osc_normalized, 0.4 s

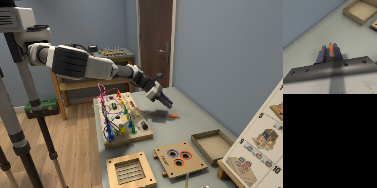R 788 -185 873, 65 -39 -66, -51 -86 0, 23. Base. Camera 455 -869 1285, 25 87 -43, 96 -28 -3

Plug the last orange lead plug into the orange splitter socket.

[0.008, -0.009, -0.201, -0.033, -0.041, -0.038, 0.58, 0.000, 0.000, 0.000]
